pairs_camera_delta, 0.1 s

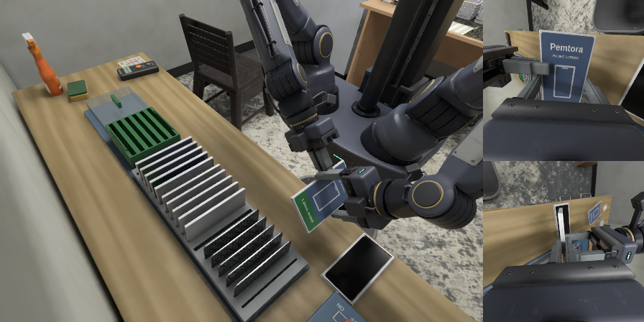R 192 30 637, 44 89 15, 46 -8 -88, 6. L 193 75 623, -48 6 88, 42 89 17, 85. Base. Camera 1449, 2 -68 -73

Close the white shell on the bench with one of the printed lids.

R: position x=+0 y=+0 z=+0 rotation rx=+0.0 ry=+0.0 rz=+0.1 grip=+13 | L: position x=+0 y=+0 z=+0 rotation rx=+0.1 ry=-0.1 rz=+0.0 grip=-8 | base forward=+0 left=+0 turn_left=+0.0
